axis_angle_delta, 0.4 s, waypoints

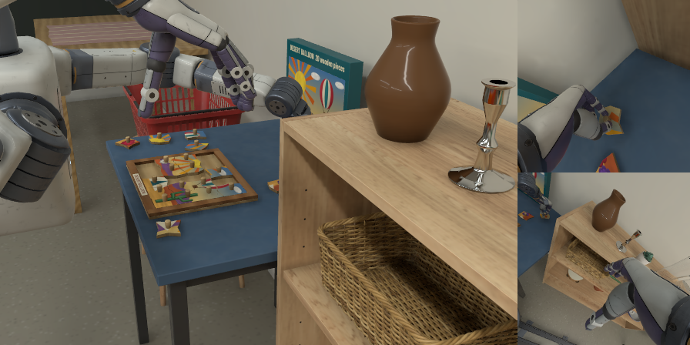R 278 -333 419, 0 0 -100, 100 0 0, 96, tips 15 -12 123, 21 106 124, 4 106 125, -13 107 122, -28 104 102. L 721 122 56, 0 0 -100, -99 14 0, 1, tips 15 -34 124, 16 -57 125, 7 -43 68, -10 -40 61, -21 -40 54. Camera 108 -967 624, 34 84 -42, 93 -37 0

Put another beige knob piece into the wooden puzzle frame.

right position: 0.0 0.1 0.0; rotation: -0.86 -0.16 -0.48 0.1; thumb: 0.0 0.0 0.0; index: 0.0 0.0 0.0; ring: 0.0 0.0 0.0
left position: -7.8 5.3 2.0; rotation: 0.00 0.01 -1.00 40.3; gripper: 0.1; thumb: 0.1 -0.9 -0.3; index: 0.1 0.9 -0.2; middle: 0.0 0.0 -0.4; ring: 0.0 -0.1 -0.3; little: 0.0 0.0 -0.2
